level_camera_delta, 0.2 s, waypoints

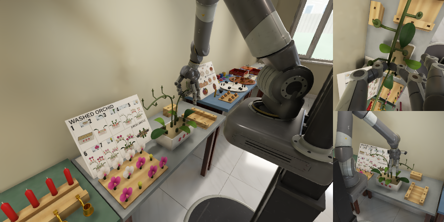R 108 364 897, -24 96 16, 85 28 -44, 0, tips 0 -14 175, 30 94 176, 0 10 178, -30 99 175. Base. Camera 642, 1 48 88, 100 -3 0

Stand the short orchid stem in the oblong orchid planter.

R499505499501501499499t500522489i500500500m500464479r500500500 B500500500
